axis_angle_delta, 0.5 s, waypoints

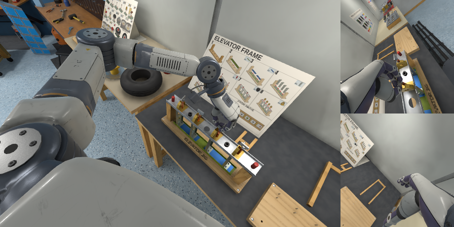R 391 -467 558, 0 0 -100, 100 0 0, 96, tips 15 -12 123, 21 106 124, 4 106 125, -13 107 122, -28 104 102. L 470 62 227, -1 0 -100, 6 100 0, 2, tips 11 -36 122, 24 -57 124, 6 -48 117, -10 -41 58, -21 -41 52. Base. Camera 112 45 697, 51 34 -79, 56 -83 0

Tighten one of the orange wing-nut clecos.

right position: 0.1 -0.3 -0.2; rotation: 0.96 0.28 0.10 0.1
left position: 0.1 -0.6 0.0; rotation: 0.00 -0.08 1.00 4.3; gripper: 0.0; thumb: 0.7 -3.4 -1.5; index: -0.4 1.8 -0.5; middle: 0.0 0.6 0.0; ring: 0.0 -0.1 -0.1; little: 0.0 0.0 0.0
base: 0.0 0.0 0.0
